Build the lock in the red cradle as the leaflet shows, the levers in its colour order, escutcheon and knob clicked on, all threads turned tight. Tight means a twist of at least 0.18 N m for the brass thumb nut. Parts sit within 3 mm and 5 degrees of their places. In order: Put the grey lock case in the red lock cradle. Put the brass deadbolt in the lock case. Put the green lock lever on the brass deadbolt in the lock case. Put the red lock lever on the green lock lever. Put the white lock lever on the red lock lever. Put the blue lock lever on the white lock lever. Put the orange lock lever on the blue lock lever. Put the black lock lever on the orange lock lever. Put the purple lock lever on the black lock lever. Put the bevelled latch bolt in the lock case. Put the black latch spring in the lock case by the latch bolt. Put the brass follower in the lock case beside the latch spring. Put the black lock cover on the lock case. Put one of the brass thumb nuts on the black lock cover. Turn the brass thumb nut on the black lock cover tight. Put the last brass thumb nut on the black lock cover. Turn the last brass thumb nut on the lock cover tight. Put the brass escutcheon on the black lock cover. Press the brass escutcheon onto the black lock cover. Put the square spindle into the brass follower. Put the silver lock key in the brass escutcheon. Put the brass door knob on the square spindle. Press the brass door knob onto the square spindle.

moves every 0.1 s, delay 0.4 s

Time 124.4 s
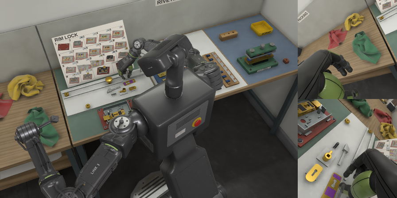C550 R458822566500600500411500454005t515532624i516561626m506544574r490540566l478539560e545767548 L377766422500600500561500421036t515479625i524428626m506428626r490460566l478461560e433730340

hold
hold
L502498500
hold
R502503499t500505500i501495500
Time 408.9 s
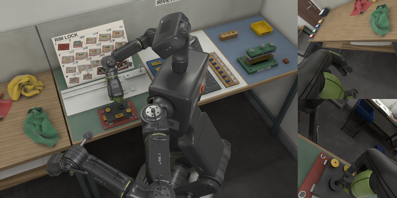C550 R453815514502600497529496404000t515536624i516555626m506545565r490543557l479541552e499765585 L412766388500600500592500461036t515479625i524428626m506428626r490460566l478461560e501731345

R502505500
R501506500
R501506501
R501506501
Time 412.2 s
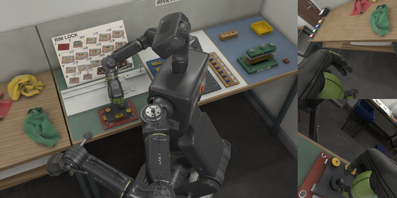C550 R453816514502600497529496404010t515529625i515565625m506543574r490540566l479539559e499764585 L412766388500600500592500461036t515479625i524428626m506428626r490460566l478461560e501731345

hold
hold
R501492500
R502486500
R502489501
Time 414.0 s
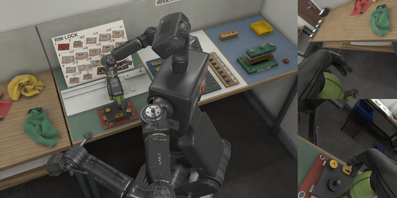C550 R453813514502600497529496404075t515496625i519598626m504575622r490540566l479539559e499763586 L412766388500600500592500461036t515479625i524428626m506428626r490460566l478461560e501731345

R503494504t500512501i501489500m500489499
R504489508499499500500t500514501m500489500
R505488513t500513500m500487500
R507490516t499512500i500492499m500487500
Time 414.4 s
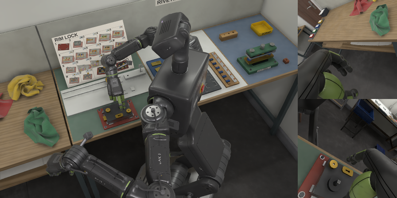C550 R453813514502600497529496404096t515488623i523602625m506604626r490540566l479539559e499763586 L412766388500600500592500461036t515479625i524428626m506428626r490460566l478461560e501731345

R510492522499499501500t499513500i500488500m500488500
R511493527t500513500i500487500m500488500
R512495530499499500500t500511500i500488500m500488500
R513497530499499500500t500510500i500488500m500488500
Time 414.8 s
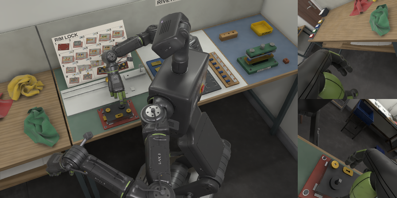C550 R455809518502600496530495405072t516503624i524592625m506589625r490540566l479539559e501761588 L412766388500600500592500461036t515479625i524428626m506428626r490460566l478461560e501731345

R512498530498499500500t500509500i500488500m500488500
R512499530t500509500i500490500m500495500e520492510
R512499530499499500500t500504500i500495500m500495500
R512499530499498501500t500503500i500497500m500498500
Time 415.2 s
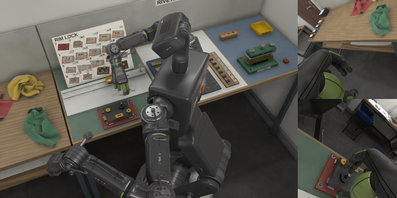C550 R459806530501600494531494405043t515518624i524576625m506574625r490540566l479539559e509759593 L413766388500600500592500461036t515479625i524428626m506428626r490460566l478461560e501731345

R512499530t501500500m500499500
R512499531499499500500t501505499i500496499m500498499r500500498l500500499
R512499531498499500500t500503500i500499500m500499500r500499500l500500501
R512500530498499500500t500504499i500498499m500498499r500500499l501500500
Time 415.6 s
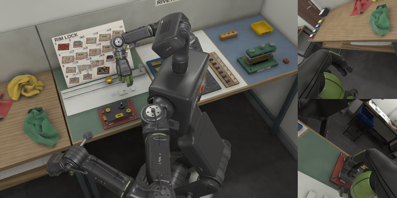C550 R464806544501600492533492406024t515526624i524565625m506565625r490540566l479539559e520756599 L413766388500600500592500461036t515479625i524428626m506428626r490460566l478461560e501731345

R512500530499499500500t500505499i499498500m500497500r500500497l501500498
R512499530499499500500t500499500i500501500m500501500r500500501l501500500
R512499530499498500500m500502501r500500501l500500501
R512500530e510494502
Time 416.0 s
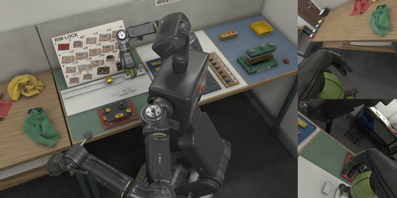C550 R468806556501599489534490407019t515530624i524563625m506564625r490540565l478539559e526755600 L413766388500600500592500461036t515479625i524428626m506428626r490460566l478461560e501731345

R511501529499499500500e509493502
R511502529
R510504525499499500500
R508505520
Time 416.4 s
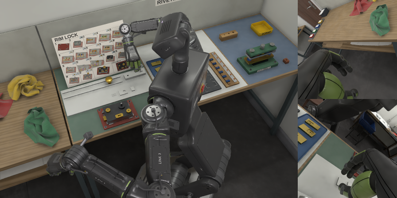C550 R473806569501599488536488408019t515530624i524563625m506564625r490540566l479539559e532753602 L413766388500600500592500461036t515479625i524428626m506428626r490460566l478461560e501731345

R506506515
R505507511
R503504506
hold
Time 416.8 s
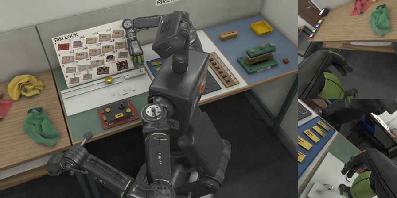C550 R477808582501599486537486408020t515529624i524564625m506564625r490540566l479539560e536751603 L413766388500600500592500461036t515479625i524428626m506428626r490460566l478461560e501731345

hold
hold
hold
hold
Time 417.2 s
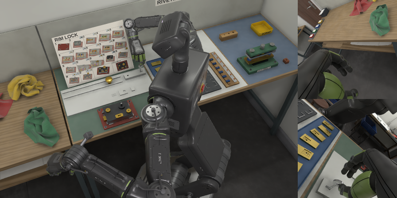C550 R478810585501599486537487408020t515529624i524564625m506564625r490540566l479539560e536752602 L413766388500600500592500461036t515479625i524428626m506428626r490460566l478461560e501731345

R500500499
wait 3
R501504500500500501500
R501508500
R501510501
R501511501
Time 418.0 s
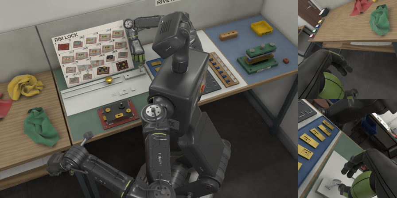C550 R478810585501599486538487408020t515529624i524564625m506564625r490540566l479539560e536752602 L413766388500600500592500461036t515479625i524428626m506428626r490460566l478461560e501731345

R501510500
R500508500t500504500i500496500m500495500
R500504500
Rt500504500i500496500m500495499
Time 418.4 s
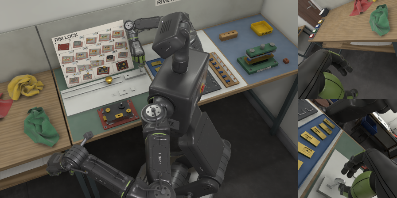C550 R478813585500599486538487408020t515529624i524564625m506564625r490540566l479539560e536753602 L413766388500600500592500461036t515479625i524428626m506428626r490460566l478461560e501731345

Rt500503500i500496500m500495499
Rt500503500i500496500m500495500
Rt500503500i500496500
Rt500503500i500495500m500496500
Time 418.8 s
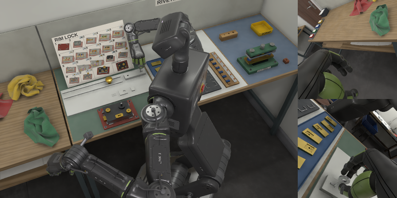C550 R478817585500599486538487408014t515532624i524561625m506561626r490540566l479539560e536754602 L413766388500600500592500461036t515479625i524428626m506428626r490460566l478461560e501731345

R501500500t500503500i500495500m500495500
Rt499503500i500495500
Rt500501500i499499500m500499500
R501498500t500507498i499497499m500498498r500500499l500500499
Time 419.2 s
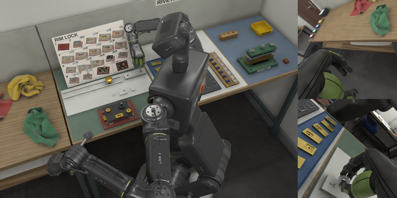C550 R478817585500599486538487408006t515535624i524557625m506555625r490540566l479539560e536754602 L413766388500600500592500461036t515479625i524428626m506428626r490460566l478461560e501731345

R501495500t501514495i498495497m499495496r500500497l500500497
R501491500t502516494i498493497m499493496l501500497
R501489500t502515494i498492497m499492496r500500497
R501488500r500500497l501501498
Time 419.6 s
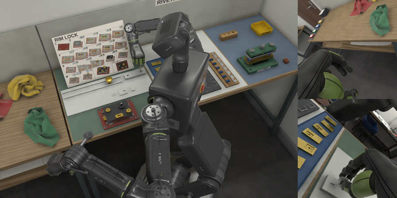C550 R478817585500599486538487408000t515537624i524552626m506552626r490540566l479539560e536754602 L413766388500600500592500461036t515479625i524428626m506428626r490460566l478461560e501731345

R502488500t501513495l500500498
R502489500r500500497l500500498
R501493500r500500497l500500498
hold
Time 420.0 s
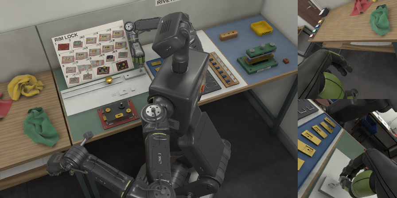C550 R478813585500599486538487408000t515540623i523552625m505551624r490540563l479539557e537753602 L413766388500600500592500461036t515479625i524428626m506428626r490460566l478461560e501731345

Rr500501498l500501498
hold
R500498500
R500488498r500501498l500501498
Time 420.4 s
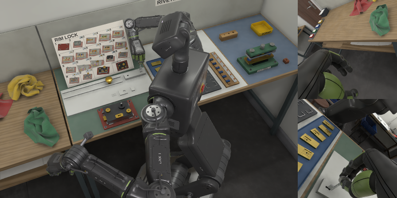C550 R479810585500599486538487408000t515540623i523552625m505551625r490540559l479540554e537752602 L413766388500600500592500461036t515479625i524428626m506428626r490460566l478461560e501731345

R499477494
R494472480500499500500e497490502
R488473464499499499500r499502499
R484481454499499498500
R483491449
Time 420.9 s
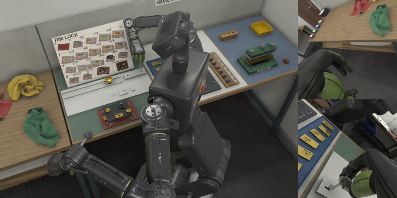C550 R478806584500599486538487408000t515540623i523552625m505551625r490541557l478541552e538750603 L413766388500600500592500461036t515479625i524428626m506428626r490460566l478461560e501731345

R483497448500499499500
R483499448499499498500
R483499449499499498500e468507492
R483499449e467506490
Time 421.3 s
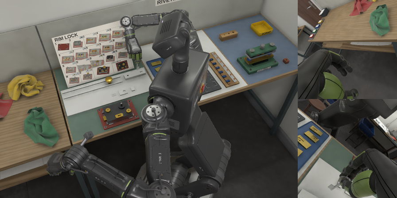C550 R473797568502599486539486409000t515540623i523552625m505551625r490543556l478542551e531750602 L413766388500600500592500461036t515479625i524428626m506428626r490460566l478461560e501731345

R483499449499499499500e466508487
R483500448499499498500e463509483
R483500449e462508480
R483500449500499499500e462506478
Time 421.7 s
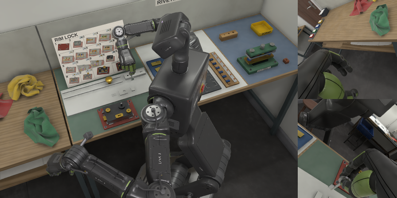C550 R466797545505599486540485410000t515540623i523552625m505551625r490543556l478542551e517754598 L413766388500600500592500461036t515479625i524428626m506428626r490460566l478461560e501731345

R483502450499499499500t500512496m500493497
R484505451499499499500
R487514457
R490522466
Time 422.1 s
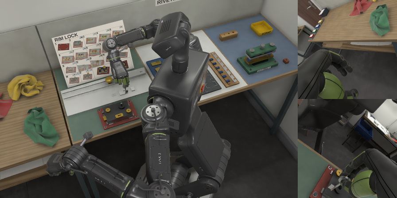C550 R458797521508599485541483410000t515540623i523552625m505551625r490543556l478542551e500757589 L412766388500600500592500461036t515479625i524428626m506428626r490460566l478461560e501731345

R494520482499500500500
R499514495
R501507501
R502502501
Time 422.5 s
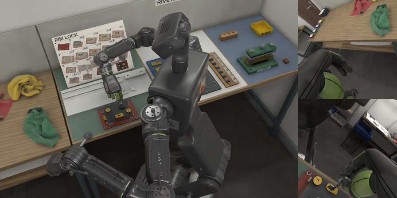C550 R452800502510598485542482411000t515540623i523551625m506551625r490543556l478542551e490761579 L412766387500600500592500461036t515479625i524428626m506428626r490460566l478461560e501731345

hold
hold
hold
hold
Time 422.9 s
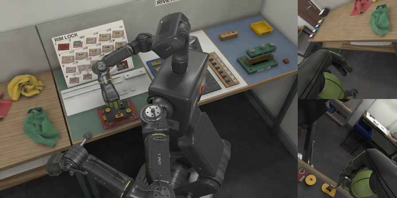C550 R451807497511598485542481411000t515540624i523551625m506551625r490543556l478542551e488765575 L413766388500600500592500461036t515479625i524428626m506428626r490460566l478461560e501731345

hold
R502498502
hold
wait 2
R501500500500501500500
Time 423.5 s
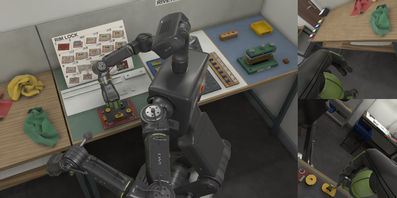C550 R451807497510598484542482411000t515540624i523551625m506551625r490543556l478542551e488765575 L412766388500600500592500461036t515479625i524428626m506428626r490460566l478461560e501731345

hold
R501500500499502500500
R501500501499502501500
hold
hold
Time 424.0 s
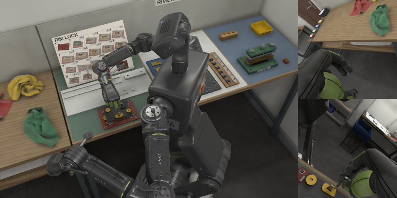C550 R451807498510598484541481411000t515540624i523551625m506551625r490543556l478542551e488765575 L412766388500600500592500461036t515479625i524428626m506428626r490460566l478461560e501731345

hold
R501500500
hold
R502501500e498497500
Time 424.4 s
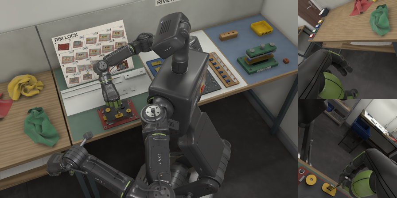C550 R451808498509598483540481410000t515540624i523551625m506551625r490543556l478542551e489765576 L412766388500600500592500461036t515479625i524428626m506428626r490460566l478461560e501731345

R502501500
R501500501
R501500501
hold
R501500500
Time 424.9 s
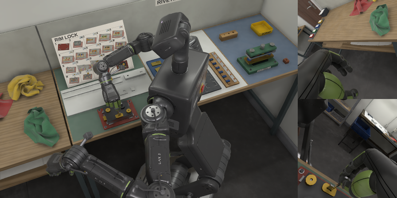C550 R451808497509598484540481410000t515540624i523551625m506551625r490543556l478542551e489765576 L412766388500600500592500461036t515479625i524428626m506428626r490460566l478461560e501731345

hold
R502500500
hold
R501500501
R501501501
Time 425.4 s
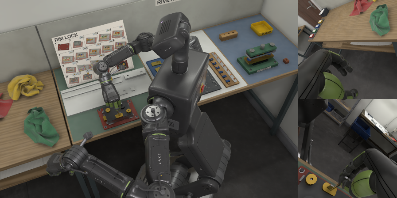C550 R451809497509598483540481410000t515540624i523551625m506551625r490543556l478542551e489765576 L412766388500600500592500461036t515479625i524428626m506428626r490460566l478461560e501731345

hold
R501501500
R501500500
hold
hold
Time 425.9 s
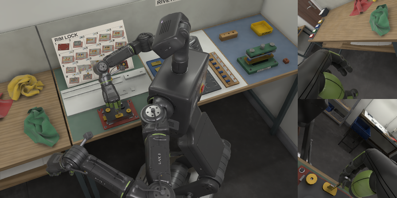C550 R451809498509598483540481410000t515540624i523551625m506551625r490543556l478542551e489765576 L412766388500600500592500461036t515479625i524428626m506428626r490460566l478461560e501731345

R501503501
R501509501
R502511501
R502510501
R501510501
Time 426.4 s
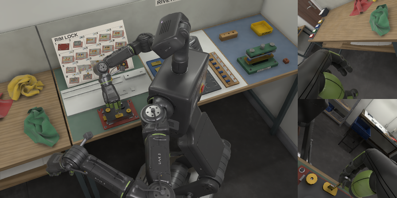C550 R451810497509598483540481410000t515540624i523551625m506551625r490543556l478542551e489765576 L412766388500600500592500461036t515479625i524428626m506428626r490460566l478461560e501731345

R501508500
R501504500
hold
hold
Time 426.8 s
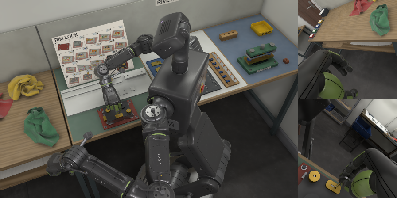C550 R451814498509598483540481410000t515540624i523551625m506551625r490543556l478542551e489768575 L412766388500600500592500461036t515479625i524428626m506428626r490460566l478461560e501731345

R501499501500501500500t500509497i499494498m500494497
Rt500503499i500498499m500498499
Rt500499500i500501500m500501500
Rt500497500i500503500m500503500
Rt500495500i500505500m500505500
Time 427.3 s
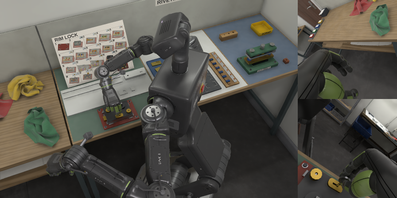C550 R451817497509598483540481410000t515540623i523551625m506551625r490543556l478542551e490769575 L412766388500600500592500461036t515479625i524428626m506428626r490460566l478461560e501731345

Rt500489500i501512499m500512499r500498504l500498504
R502497500i500510500m500510500r500499504l500499503
R502495500t500496500i500506500m500506500r500498507l501498506
R501493501t500500501l501500503
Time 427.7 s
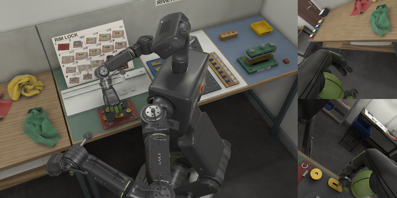C550 R451817498509598483539481410001t515538624i524554625m506554625r490543556l478542551e490769575 L412766388500600500592500461036t515479625i524428626m506428626r490460566l478461560e501731345

R501493501r500500504l500500503
R501494500r500500502l500500502
R501494500r500500502
Rr500500502
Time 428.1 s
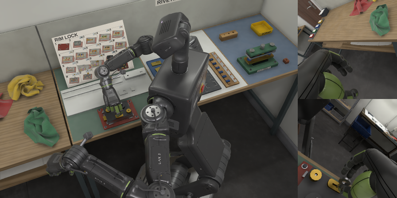C550 R451816497509598483539481410019t515529624i524564625m506564625r490541561l478540555e490768575 L412766388500600500592500461036t515479625i524428626m506428626r490460566l478461560e501731345

Rr500500502l501500501
hold
hold
R500492506t500488499i500512500m500512500l500499501
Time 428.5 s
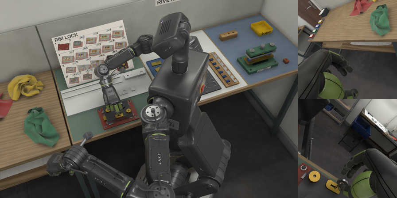C550 R451813497509598483539481410018t515530625i524563625m506563625r490541564l478540558e489767575 L412766388500600500592500461036t515479625i524428626m506428626r490460566l478461560e501731345

R498486514501502500500t500482499i500519500m500518500
R494488529502506501500t500483500
R491494544502509501500i500509500m500509500e516488520
R489497551503511502500
R488499552504512502500
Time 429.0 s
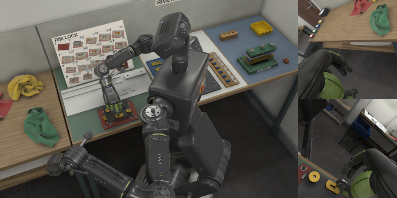C550 R450811499509598484538481410028t515525624i524569625m506569625r490541566l479539559e490766577 L412766388500600500592500461036t515479625i524428626m506428626r490460566l478461560e501731345

R488499551504513501500
R488498550504513501500
R489498550504513501500
R488499551504513501500e512489511
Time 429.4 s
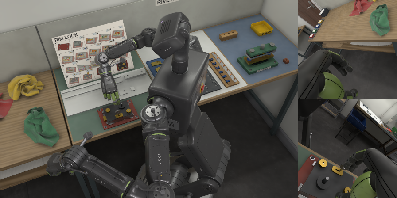C550 R446809515506599486528485405055t515512625i524582625m506581625r490541566l478539560e496762584 L412766388500600500592500461036t515479625i524428626m506428626r490460566l478461560e501731345

R488500551504513501500
R489500551504512501500
R489504548504510500500
R491510542503508500500
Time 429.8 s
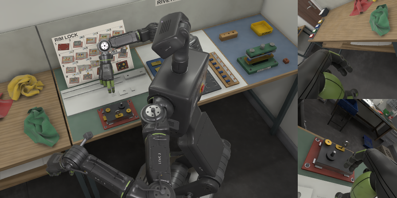C550 R440809538502600491508491401055t515511625i524582625m506582625r490541566l478539560e503759590 L412766388500600500592500461036t515479625i524428626m506428626r490460566l478461560e502731345

R495518524502505500500
R499523508
R501515500
R501504499
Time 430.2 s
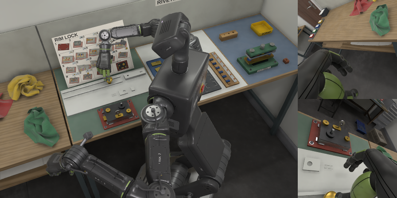C550 R433811562500600497489497401055t515511625i524582625m506582625r490541566l478539560e505756593 L412766388500600500592500461036t515479625i524428626m506428626r490460566l478461560e501731345

hold
hold
R501505500
R501510500500500501500
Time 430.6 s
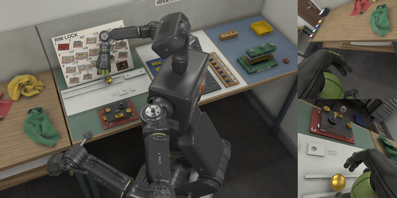C550 R432818566500600498486498401055t515511625i524582625m506582625r490541566l478539560e505759591 L412766388500600500592500461036t515479625i524428626m506428626r490460566l478461560e502731345

R501512501
R501512501
R501511500
R501508500t500506500i500495500m500495500e498500499
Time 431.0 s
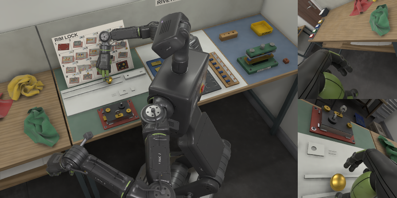C550 R432820566500600498486498401055t515511625i524582625m506582625r490541566l478539560e505760591 L413766388500600500592500461036t515479625i524428626m506428626r490460566l478461560e501731345

R502504500
R502501501500501500500i500495500m500495500
Rt500504500i500495500m500495500
Rt500504500i500495500m500495500
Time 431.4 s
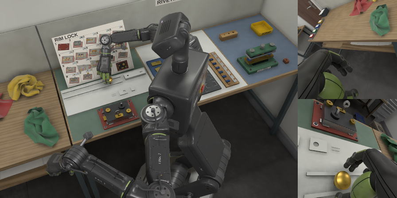C550 R432825566500600498486498401055t515511625i524582625m506582625r490541566l478539560e504762590 L412766388500600500592500461036t515479625i524428626m506428626r490460566l478461560e501731345

Rt500504500i500495500m500495500
Rt500505500i500495500m500495500
R501499500500499500500t500501500i500495500m500498500
Rt500507498i500497499m500497499
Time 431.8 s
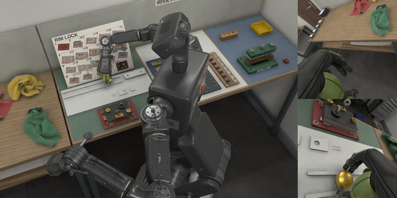C550 R432826566500600498485498401044t515517625i524576625m506576625r490541566l478539560e504762590 L412766388500600500592500461036t515479625i524428626m506428626r490460566l478461560e501731345

Rt501521495i499492498m500492497r500500497l501501498
R501498501t503534489i498486496m499486495
R501495501t504535488i498484496m499484494r500500497l501501497
R501491500t504535488i498482495m499482494r500500497l501500497
